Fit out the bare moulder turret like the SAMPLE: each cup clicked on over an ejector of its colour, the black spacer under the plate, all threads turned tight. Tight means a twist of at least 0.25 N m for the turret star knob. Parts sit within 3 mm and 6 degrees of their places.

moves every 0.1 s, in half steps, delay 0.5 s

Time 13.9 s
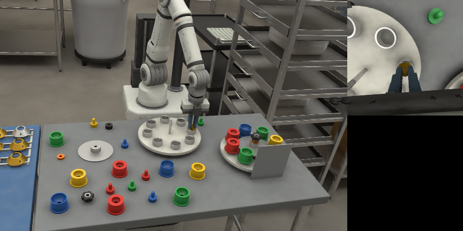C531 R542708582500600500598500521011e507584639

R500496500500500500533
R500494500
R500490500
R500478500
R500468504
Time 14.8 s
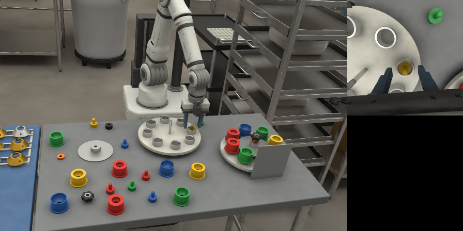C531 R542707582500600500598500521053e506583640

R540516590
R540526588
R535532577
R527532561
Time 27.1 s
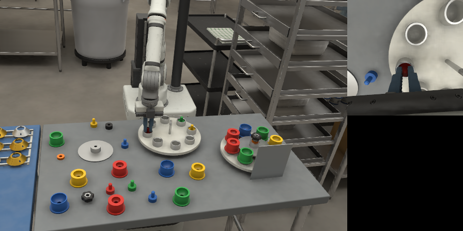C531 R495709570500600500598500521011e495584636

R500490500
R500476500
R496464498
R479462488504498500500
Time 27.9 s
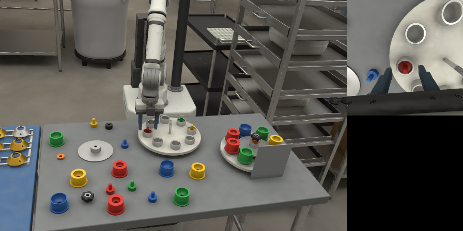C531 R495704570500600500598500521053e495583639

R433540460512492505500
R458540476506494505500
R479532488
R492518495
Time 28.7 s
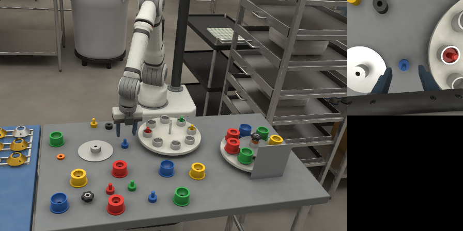C531 R473708557496599513595500531053e488589620

R502514500500500500460
R502528500500500500460
R500532500500500500460
R500526500500500500460
R500514500500500500460
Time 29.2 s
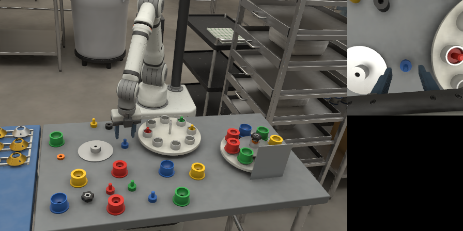C531 R472710557496599513595500531053e488590618

hold
hold
hold
hold
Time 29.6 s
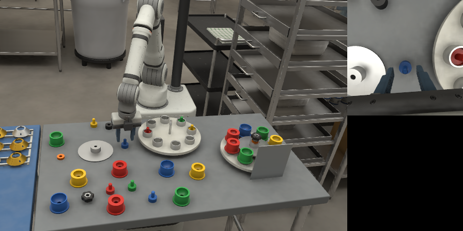C531 R473714557496599513595500531037e487591615

R500496500
R500480502
R504460504
R515434517
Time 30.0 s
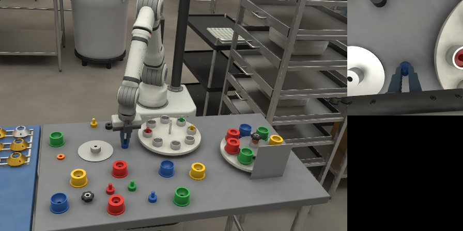C531 R473716557496599513595500531011e487591614

R529418531
R548420550
R560436566
R569458577
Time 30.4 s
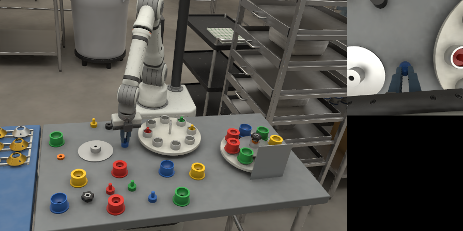C531 R473712557496599513595500531011e488590617

R573472581
R577486583
R579496583
R579508583
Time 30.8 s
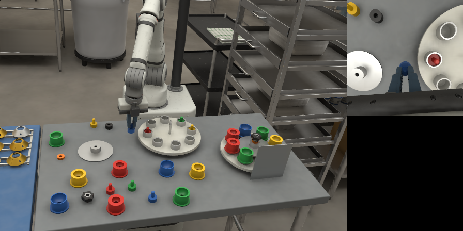C531 R481697566495599513595500531011e493584634

R575516581
R566524570
R555528559
R537528539
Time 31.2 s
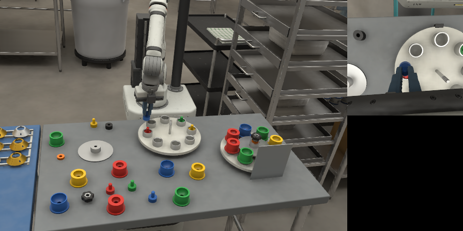C531 R496693583495599513595501531011e496581651

R520524522
R509516509
hold
hold
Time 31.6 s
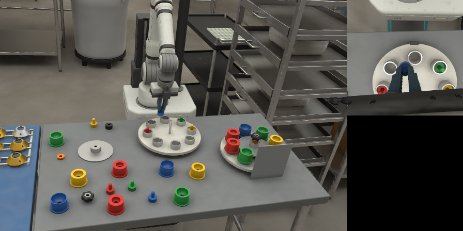C531 R509697597495599513595501531011e495581660

hold
hold
R500506498
R500514498
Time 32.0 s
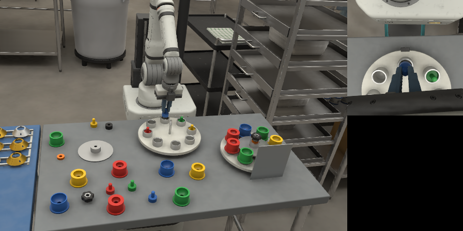C531 R512701600496599513595500531011e495581660

R498526498
R498532500
R500532498
R500526498
R500514498
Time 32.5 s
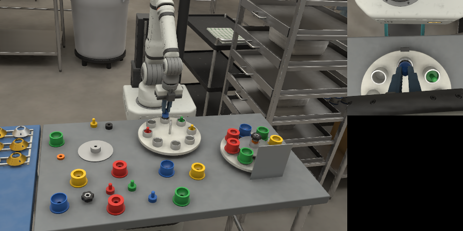C531 R512702600496599513595500531011e495581658

hold
R500504500
hold
hold
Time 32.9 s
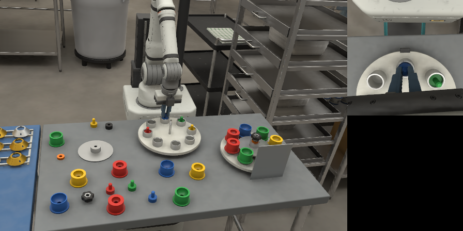C531 R512708600496599514595500531011e497581653

R500502500500500500540
R500502498500500500540
R500500498500500500540
R500498500500500500540
R500494502500500500540
R500490502500500500540
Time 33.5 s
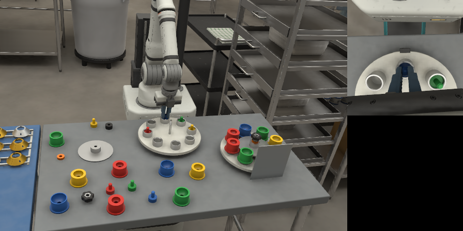C531 R512708600496599513595500531011e497581652

R500476500500500500532
R496464498
R477462492498496500500
R451472486496492500500
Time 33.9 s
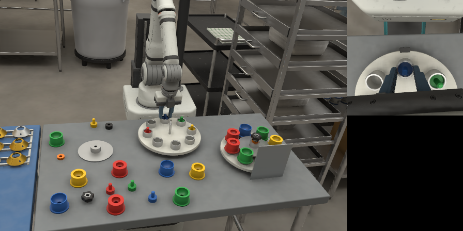C531 R512708600496599514595500531042e497581652

R420486477494488497500
R398498471494486497500
R388510470494484497500
R386516472494484499500
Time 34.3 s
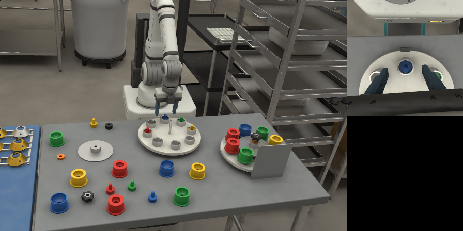C531 R511702599496599513595500532074e495581658

R386520478492484499500
R385524482492482499500
R385530486492482499500
R388534490494482499500
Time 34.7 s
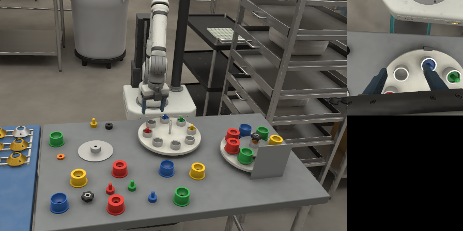C531 R492701594497600509592499540074e495581659

R400538493494486499500
R416540496496488500500
R444536499496492500500
R468528499498494500500
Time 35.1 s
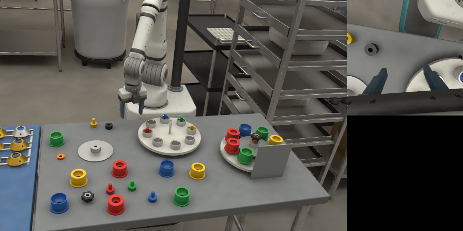C531 R470706590499600504586499551074e493582650

R488516501
hold
hold
hold
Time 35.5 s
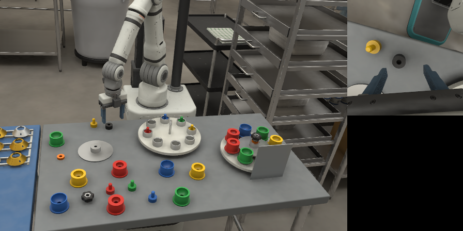C531 R454712589500600501582499557074e486583642

R500514500500500500460
R500526500500500500460
R500530502500500500460
R498524500500500500460
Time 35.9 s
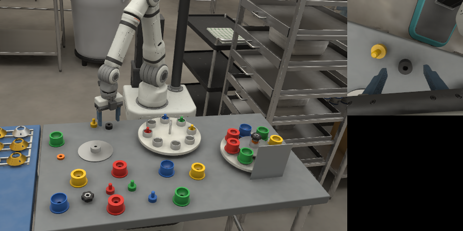C531 R451715589500600500581500559074e483584638

R500514502500500500466
hold
hold
hold
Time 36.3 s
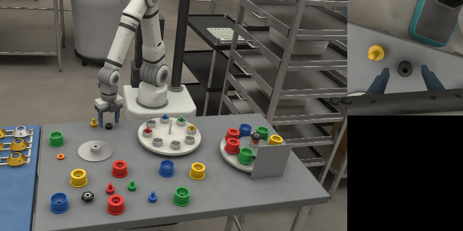C531 R451719589500600500581499559061e482585636

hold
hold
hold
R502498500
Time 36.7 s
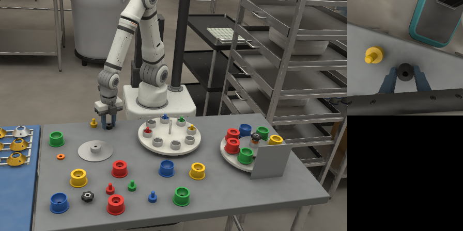C531 R451721589500600500581500559034e480585633

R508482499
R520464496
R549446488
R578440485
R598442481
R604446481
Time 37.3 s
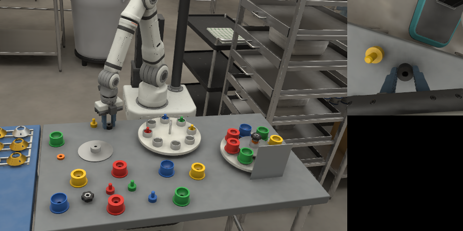C531 R452721589500600500581500559031e481585634

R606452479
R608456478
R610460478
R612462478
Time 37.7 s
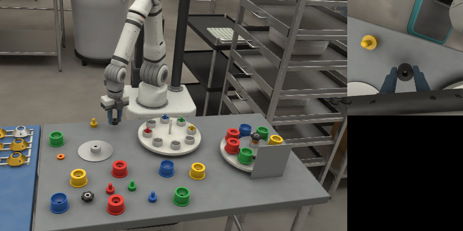C531 R463710587499600500581500559032e490582645

R612466478
R613470476
R604478477
R590488482
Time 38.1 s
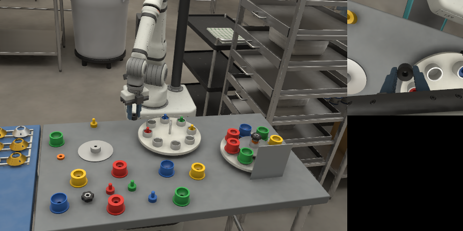C531 R481702584499600500581501559031e495581652

R563502488
R539512491
R518510496
hold
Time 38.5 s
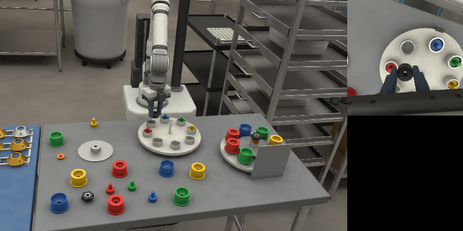C531 R503695579499600500581501559031e496581654

hold
hold
hold
R500504498
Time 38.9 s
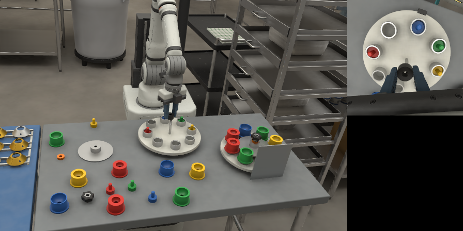C531 R518694577500600500581500559031e498582649

R500508498
R500514498
R500522500
R500540500
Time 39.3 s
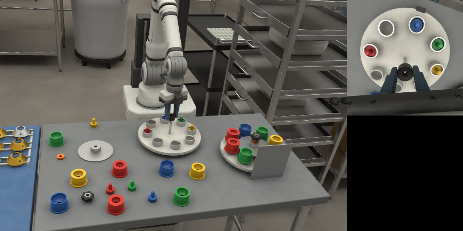C531 R518695577500600500581500559031e498582650

R500558500
R500568500
R500564498
R500548498
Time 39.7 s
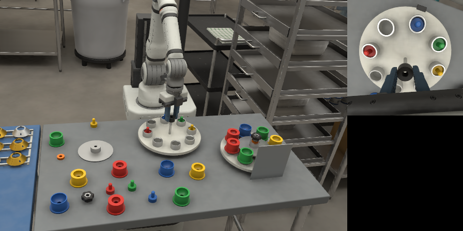C531 R518697576500600500581500559031e498582648

R500530498
R500512498
hold
R500502500
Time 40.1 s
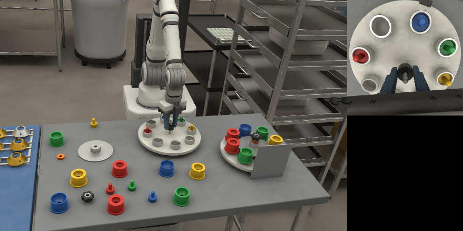C531 R518710576500600501581499559031e501583638

hold
hold
R500502500500500500523
R500500500
